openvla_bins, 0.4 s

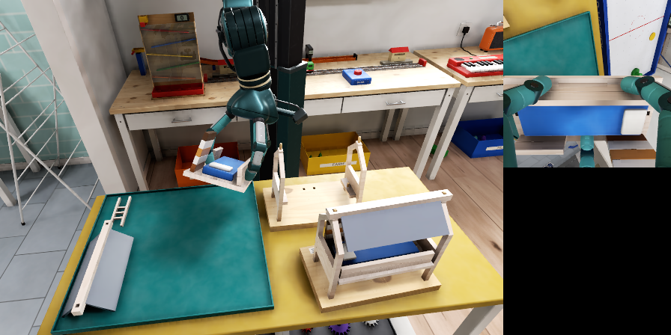R -24 -4 603, -24 96 16, -58 -1 -81, 94, tips 0 -55 152, 46 27 152, -49 28 154. Base. Camera 619, -4 -79 -61

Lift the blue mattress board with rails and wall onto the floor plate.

149 101 118 142 199 148 136 128 128 128 128 128 128 128 128 128 128 128 128
